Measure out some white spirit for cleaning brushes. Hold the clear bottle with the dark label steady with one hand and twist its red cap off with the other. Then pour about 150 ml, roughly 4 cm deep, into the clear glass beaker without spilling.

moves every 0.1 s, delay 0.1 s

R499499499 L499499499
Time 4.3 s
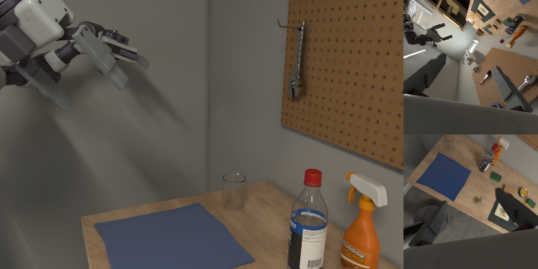C517 R465521370551577539584465459104e398478288 L451516494543517411582535546104e362531547

R501500501502500500500
R505500503504501499500
R512500506507501498500
R519501509511502498500
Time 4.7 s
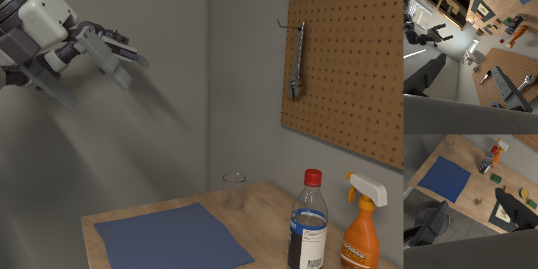C517 R467521371551575541584466457104e399479288 L451516494543517411582535546104e362531547

R526502511515503498500
R532503511516504497500 L499500499
R536505509517506497500
R538508506517507497500
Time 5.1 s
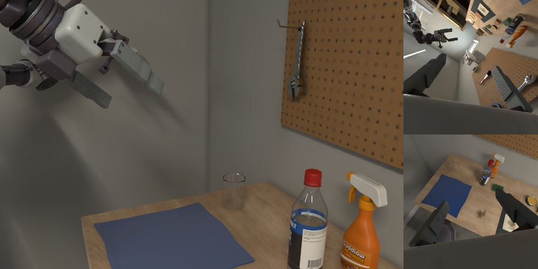C517 R479523376556564553581474447104e409490285 L451516494543518411581535546104e362531547

R540511505516508496500
R540515503515509496500e532552500
R541520503514510497500
R541525504513510498500e517530502
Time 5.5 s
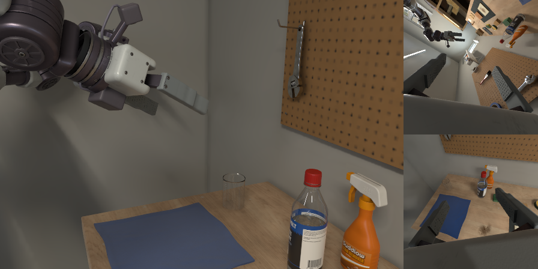C517 R496528378565548559573485433104e423509283 L451516494543518411581535546104e362531547

R540531503512511498500e511518503
R537533503511512498500
R535536505509511499500
R533538507508511499500
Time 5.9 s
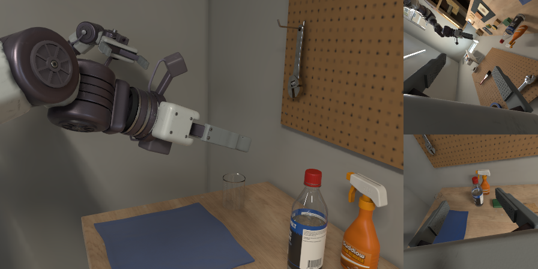C517 R514542380574537556561497421104e430521285 L451516494543518411582535546104e362531547

R530541509506511499500
R526543511505510500500
R523543513504509500500 L498499500
R521544515503509499500
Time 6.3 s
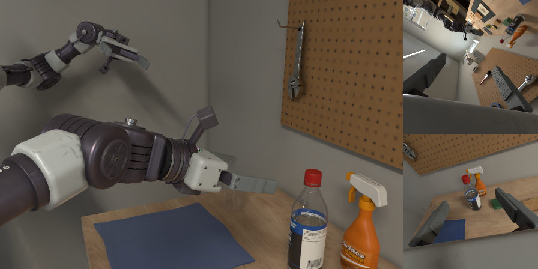C517 R527560385582533547549504413104e439540292 L451516494543518411581535546104e362531547

R519544516502509499500
R517544518502509499500
R515544521501509498500
R513543523500508497500
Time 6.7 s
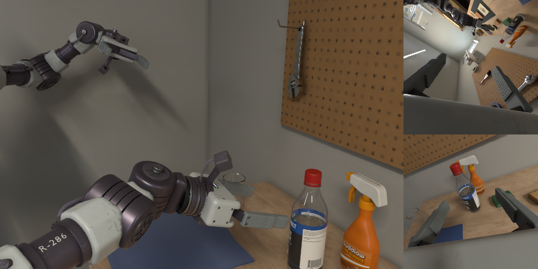C517 R535579392587531538537507408104e442563304 L451516494543518411582535546104e362531547

R511540523499507496500
R508534523498506496500
R506526520497505496500
R504517515497503496500
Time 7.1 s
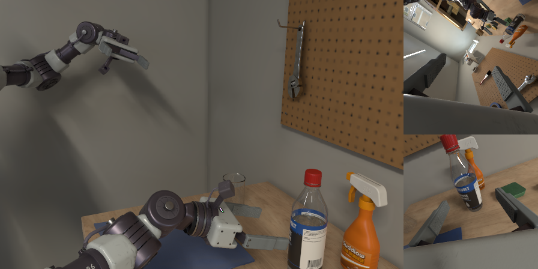C517 R540596403592528529529504404104e442582322 L451516494543518411582535546104e362531547

R502510509498502498500
R500503503499501499500
hold
hold
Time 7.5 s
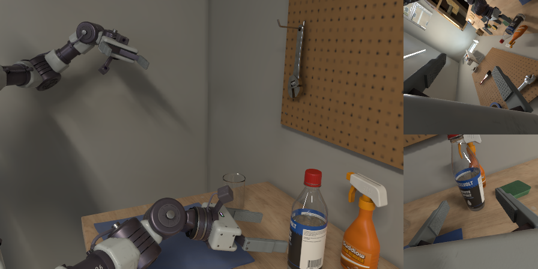C517 R541599406593526526527500404104e442587330 L451516495543517411582535546104e362531547

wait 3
R499499499
hold
hold
R504500500
R511502502
R520505505
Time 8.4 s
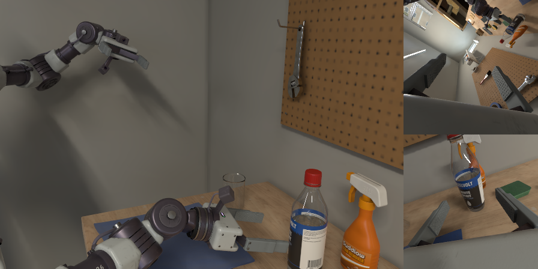C517 R542600406593526526527500404104e442587330 L450516494543517411582535546104e362531547

R527507507
R531508508
R532508508
R531508508
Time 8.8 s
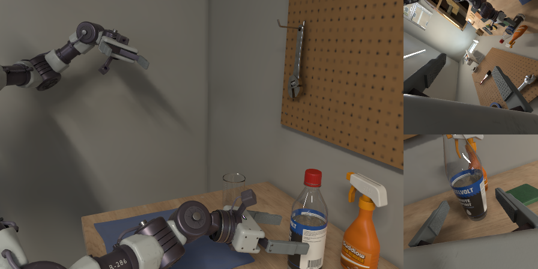C517 R554603410593526526527500404104e447586338 L451516494543517411582535546104e362531547

R529507507
R525506506
R521504505500500500484
R515503504
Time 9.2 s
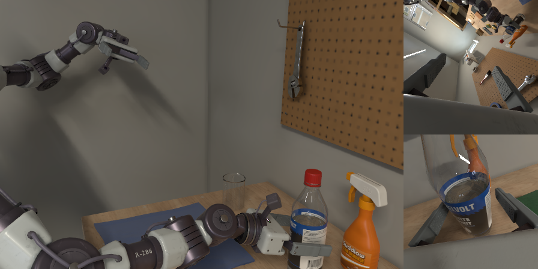C517 R567606413593526526527500404104e453584348 L451516494543517411582535546104e362531547

R511503502
R505501501
R501499499
hold
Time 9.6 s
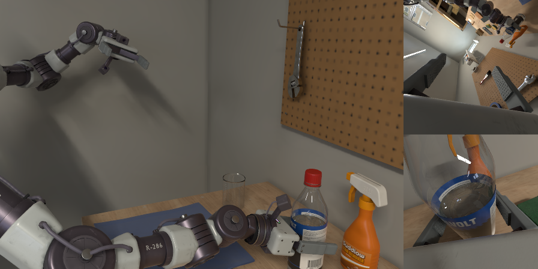C517 R571608414593526526527500404088e455582354 L451516495543517411582535546104e361531547

R499499498500500500479
hold
hold
hold
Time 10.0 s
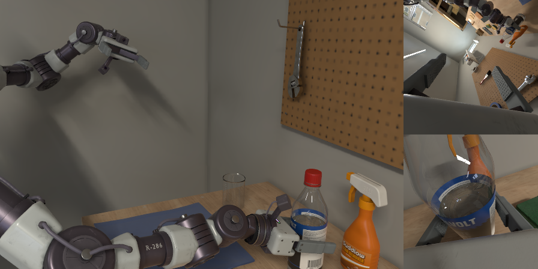C517 R571608414593526526527500404077e455582354 L451516494543517411582535546104e361531547

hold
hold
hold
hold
